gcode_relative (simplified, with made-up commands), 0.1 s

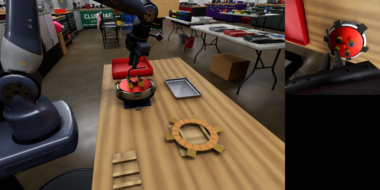R 464 63 987, -15 32 -94, 13 -93 -34, 16. Base. Camera 199 -563 1228, 38 77 -51, 89 -46 -4

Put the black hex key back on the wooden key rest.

G91 G1 X9.7 Y-3.3 Z0.1 A7.1 B1.0 C-0.3 S16.9
